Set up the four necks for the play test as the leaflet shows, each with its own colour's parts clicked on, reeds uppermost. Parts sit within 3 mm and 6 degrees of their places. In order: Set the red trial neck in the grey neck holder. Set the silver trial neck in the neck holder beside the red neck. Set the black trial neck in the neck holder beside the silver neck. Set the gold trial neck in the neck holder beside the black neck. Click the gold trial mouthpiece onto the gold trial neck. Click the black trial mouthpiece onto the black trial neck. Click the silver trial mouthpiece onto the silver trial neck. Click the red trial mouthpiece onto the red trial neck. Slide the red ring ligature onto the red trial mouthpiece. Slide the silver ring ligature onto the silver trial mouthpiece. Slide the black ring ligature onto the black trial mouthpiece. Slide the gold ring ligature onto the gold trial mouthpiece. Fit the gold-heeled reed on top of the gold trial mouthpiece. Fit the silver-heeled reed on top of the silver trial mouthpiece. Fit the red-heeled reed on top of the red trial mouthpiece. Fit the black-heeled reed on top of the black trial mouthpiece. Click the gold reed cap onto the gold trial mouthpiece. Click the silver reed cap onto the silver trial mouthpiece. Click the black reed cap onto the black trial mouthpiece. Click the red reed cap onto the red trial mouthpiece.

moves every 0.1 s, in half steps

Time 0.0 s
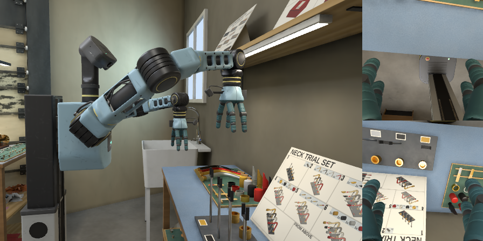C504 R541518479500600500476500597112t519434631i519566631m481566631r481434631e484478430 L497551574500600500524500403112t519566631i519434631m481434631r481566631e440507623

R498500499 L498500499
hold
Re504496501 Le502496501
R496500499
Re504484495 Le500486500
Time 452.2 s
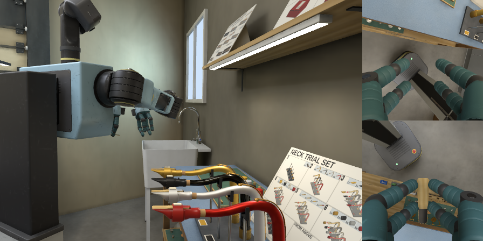C504 R418534555484598492459500591012t519486630i519515631m481514630r481487630e487501516 L458534578531587461529452417034t519525631i519475631m481475631r481525631e368503583

hold
L503500497
R504500495
L504498495
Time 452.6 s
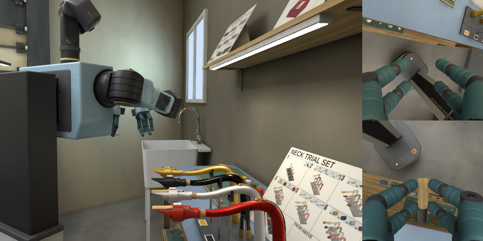C504 R418534555484598492459500591012t519486630i519515631m481514630r481487630e487501516 L458534578531587461529452417034t519525631i519475631m481475631r481525631e369503583

hold
hold
hold
R501498498
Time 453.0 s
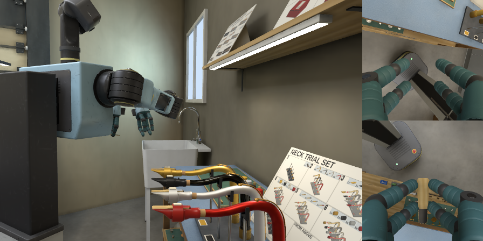C504 R419534555484598492459500591012t519486630i519515631m481514630r481487630e487502516 L459534578531587461530452417034t519525631i519475631m481475631r481525631e369503583

B497496498
Rt500504499i500495499m500495498r500503499 B492489494
B486481490
B481473486
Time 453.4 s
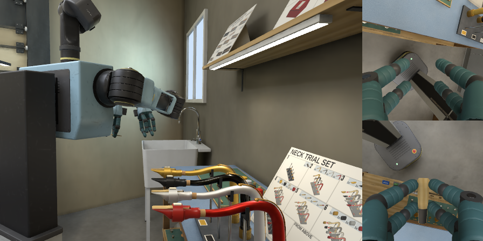C504 R423534549484598492461501592012t519487631i519516631m481514630r481486630e490501510 L463534571530586460528452417034t519525631i519475631m481475631r481525631e373503579

B476466482
L502498492 B471460479
B467455476
B463451474
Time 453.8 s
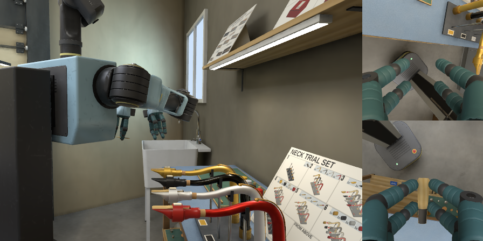C504 R434534530483598493466500594012t519487631i519516631m481514630r481486630e500501486 L476534550528587458523452415034t519525631i519475631m481475631r481525631e387503562

B461447472
B459445471
B458443470
B458443470
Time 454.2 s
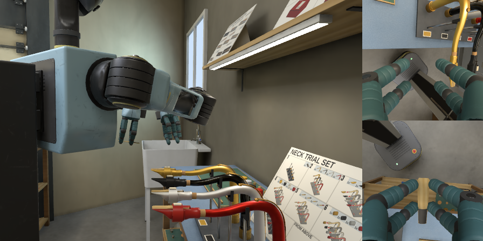C504 R451534495482598495476500597012t519487631i519516631m481514630r481486630e511501450 L495534511524587456515452414034t519525631i519475631m481475631r481525631e404503536

B459444470
B460447472
B462450473
B466454476
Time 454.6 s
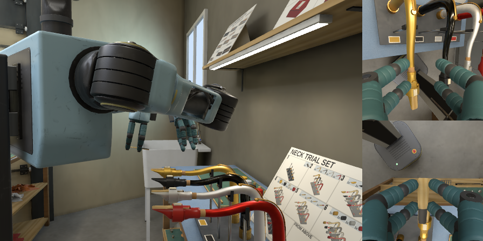C504 R463534464482598497484500599012t519487631i519516631m481514630r481486630e519501414 L508534477520587454508452412034t519525631i519475631m481475631r481525631e420503508

B470459478
B475465482
B480472485
B485479489
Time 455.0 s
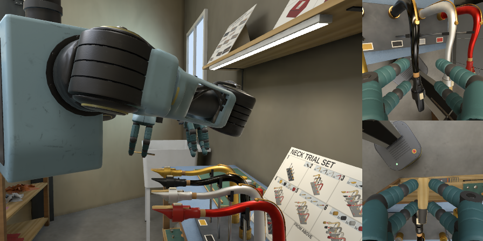C504 R469534445482598498489500599012t519487631i519516631m481514630r481486630e522501390 L515534455517587454503452412034t519525631i519475631m481475631r481525631e429503489

B490487493
hold
hold
hold
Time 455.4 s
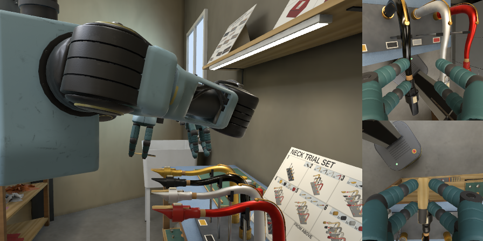C504 R470534443482598498490500599012t519487631i519516631m481514630r481486630e523501385 L515534452517587453503452412034t519525631i519475631m481475631r481525631e431503485

hold
hold
Ri500494498m500496499
hold
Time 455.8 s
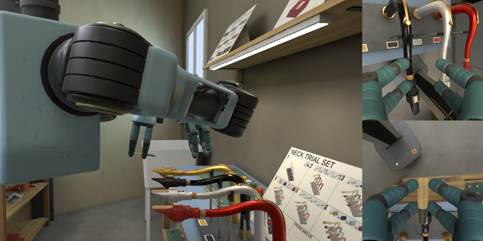C504 R470534442482598498490500599012t519487631i519516631m481514630r481486630e523501385 L515534452517587453503452412034t519525631i519475631m481475631r481525631e431503485

hold
hold
R502512501 L500524500i500501500r500499500
R506524500 L500550500t500496499i500506499m500506499r500494499
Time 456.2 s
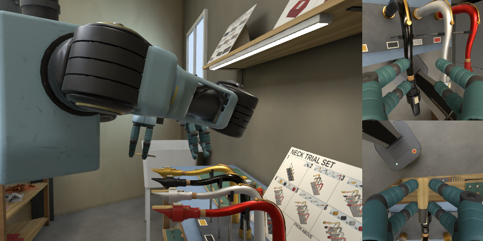C504 R470534443482598498490500599012t519487631i519516631m481514630r481486630e523502385 L515535453517587453502452412034t519525631i519475631m481475631r481525631e431503485

R511536499500498500500 L502578501502498501500t500497500i500503500m500503500r500497500
R515542500 L503586499t500497499i500505499m500505499r500495499
R514548502500498500500 L504580493502498501500t500501500i500500501m500499500r500501500
R516548503500498500500 L504566487t500500501i500499500m500499500r500501500
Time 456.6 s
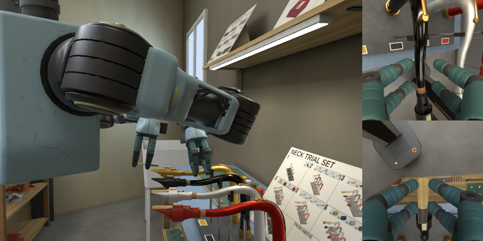C504 R472541443482598497489501599012t519487631i519516631m481514630r481486630e523505383 L515549453517587454503452412027t519522630i519479631m481479630r481521631e430509484

R514544502502498501500 L506550483t500500501r500501501
R511538499 L504536482
R506524500502498501500 L502520486
hold
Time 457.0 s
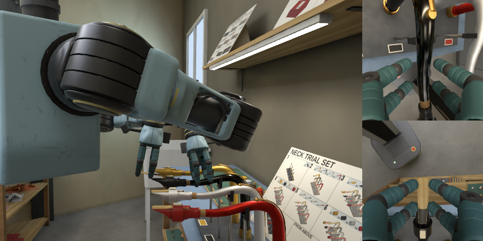C504 R474549444481598498487500599012t519487631i519516631m481514630r481486630e524508382 L516556450517587454504453412028t519522631i519478631m481478631r481522631e431512483

R501502498
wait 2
Lt500494500i500505500m500504501r500494500
L499498497499500502500
Lm500504500r500494499
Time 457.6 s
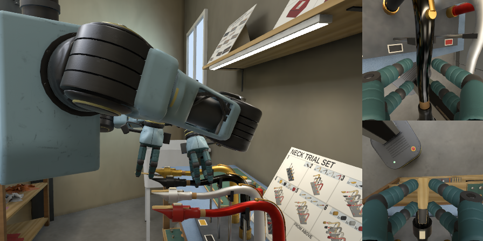C504 R474549444482598498487500599012t519487631i519516631m481514630r481486630e524508382 L516556450517587454504453412022t519518631i519480631m481480631r481519632e431512482

Lt500494500i500505500m500505500r500494500
Lt500494500i500505500m500506500r500494500
Lt500499500
Lt500497499i500502499m500502499r500498499
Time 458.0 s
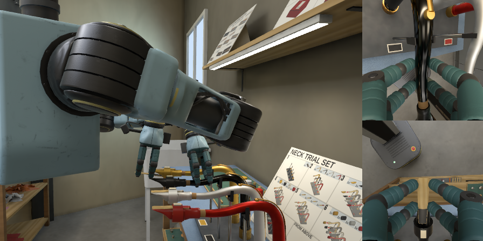C504 R474549444482598498487500599012t519487631i519516631m481514630r481486630e524508382 L516556450516587454504452412016t519516632i519483632m481484632r481514632e431512482

Lt500492497i500510496m500510496r500490496
Lt500486494i500518492m500518492r500482491
Lt500483492i500523489m500523489r500477488
Lr500478489
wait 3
R503504499
R506508500500498500500
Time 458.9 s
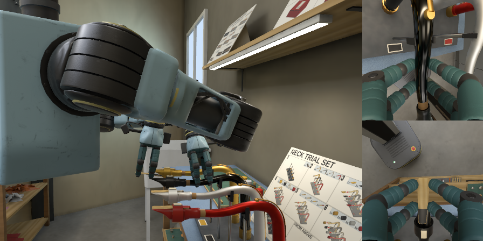C504 R474549444482598498487500599012t519487631i519516631m481514630r481486630e524508381 L516556450516587454504453412013t519514631i519484631m481485631r481513631e431512482

R510512501501498498500
R512512502501496498500
R516508503501498496500
R520506502501498496500
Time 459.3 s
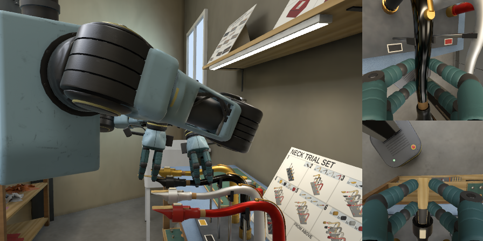C504 R476551445483598497485500599012t519487631i519516631m481514630r481486630e524508381 L516556450516587454504453412013t519514631i519484631m481485631r481513631e431512482

R521502500502500494500
R519502500
R513500500501500496500
hold
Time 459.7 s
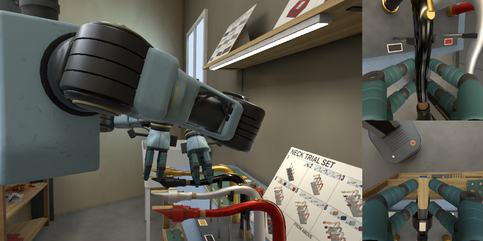C504 R480551445485599498485500599012t519487631i519516631m481514630r481486630e525508380 L516556450516587454504453412013t519514631i519484631m481485631r481513631e431512482

hold
hold
R499500497
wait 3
R501500498t500503499i500495498m500497499r500502500 Lt500483492i500525488m500525487r500476488
Rt500501500i500498500m500499500r500501500 L501500498t500481491i500527486m500527485r500474486
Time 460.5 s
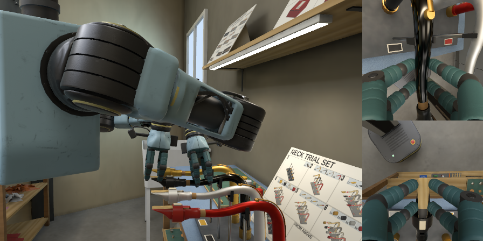C504 R480551445486599498485500599012t519487631i519516631m481514630r481486630e525508380 L516556450516587454504453412013t519514631i519484631m481485631r481513631e431512482

R503500499t500499500i500501500m500501500r500499500 Li500528486
R496500499t500497500i500504500m500503500r500497500 Lm500527485
R464500495500504500500t500495500i500505500m500505500r500495500
R425498491501508498500t500496500r500496500
